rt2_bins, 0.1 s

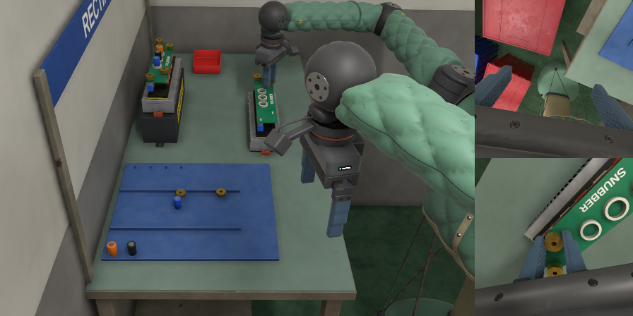R 456 -605 115, 0 0 -100, 71 70 0, 24. L 607 208 368, 0 0 -100, 0 -100 0, 110. Base. Camera 853 729 876, -17 -77 -61, -98 21 2

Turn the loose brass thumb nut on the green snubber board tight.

0 128 128 128 128 128 88 255 128 128 128 128 128 128 0 128 128 128
